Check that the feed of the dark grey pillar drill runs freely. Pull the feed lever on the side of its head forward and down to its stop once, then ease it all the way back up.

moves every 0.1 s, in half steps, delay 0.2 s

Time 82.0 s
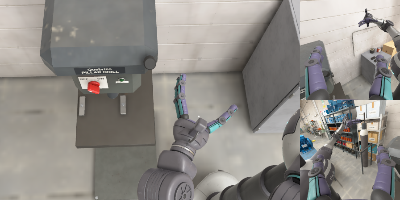C567 R581625364435507424425509565083t500450596i508549597m492549597e658646384 L524625306542507591588523458083t500550596i508451597m492451597e526657229

hold
L502500501499500502500
L501502506499500509500
L504508512501502522500
L506514520498504537500
L505520529497508550500
L506524535496512563500
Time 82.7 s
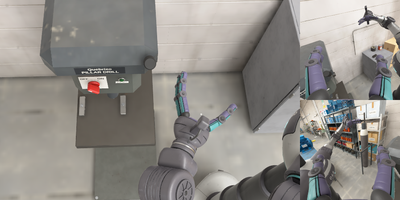C567 R581625364435507424425509565083t500450596i508549597m492549597e658646384 L525626307542510590586529457083t500550596i508451597m492451597e526656229

L508530540496518578500
L508536543494524588500e496456533
L507540545492532596500e500450538
L504540543490540602500e501450543
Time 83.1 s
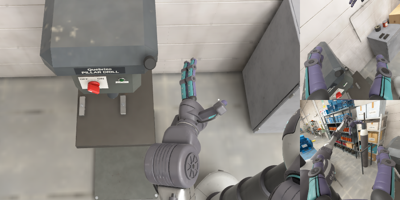C567 R581625364435507424425509565083t500450596i508549597m492549597e658646384 L526631314540532586560562449083t500550596i508451597m492451597e524650235

L499544542487550607500e504450550
L496544540483560610500e509448553
L494540536477568611500e514450556
L491536532471574610500e518452558
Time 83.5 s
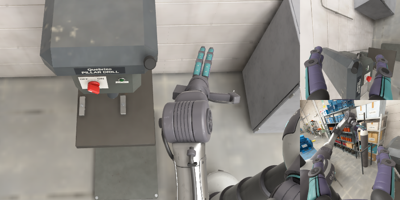C567 R581625364435507424425509565083t500450596i508549597m492549597e658646384 L526641323526564572487577437083t500550596i508451597m492451597e524639244

L487530528464576603500e521456560
L484524525458578597500e525458558
L485516524454578589500e528462558
L484508521449576581500e531468555
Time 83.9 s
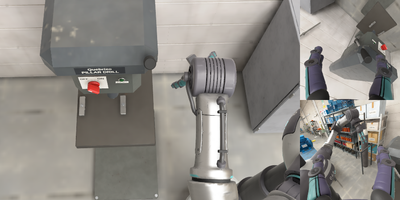C567 R581625364435507424425509565083t500450596i508549597m492549597e658646384 L524649330497587549413521456083t500550596i508451597m492451597e528629256

L487504518447570573500e532474551
L489498517446562563500e531478548
R501498498 L490494515449554555500
L493492515452546546500
